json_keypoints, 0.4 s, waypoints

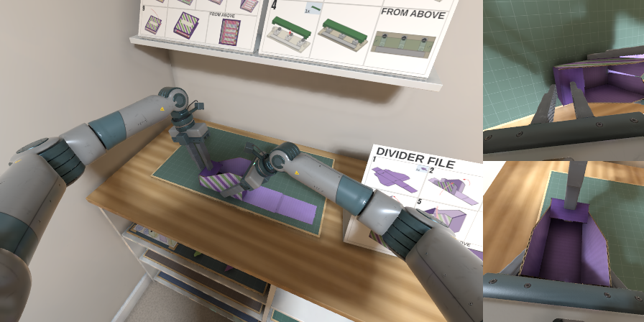R 664 148 27, 16 65 -74, 97 -24 0, 95. L 689 250 71, -7 -29 -95, -23 -93 30, 31. Base. Head 10 43. Camera 138 16 649, 71 13 -69, 18 -98 0
{"right": {"points": [644.6, 70.5, 116.5, 607.8, 162.1, 27.2, 719.9, 134.4, 27.1]}, "left": {"points": [697.5, 285.2, 185.9, 683.3, 226.5, 79.1, 694.9, 273.5, 63.8]}, "base": [0.0, 0.0, 0.000], "head": [0.180, 0.754]}

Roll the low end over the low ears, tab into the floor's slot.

{"right": {"points": [645.4, 70.9, 116.4, 604.3, 163.0, 27.0, 723.9, 134.3, 27.0]}, "left": {"points": [688.0, 246.5, 171.2, 681.1, 217.3, 52.2, 693.3, 266.7, 50.3]}, "base": [0.0, 0.1, 0.000]}
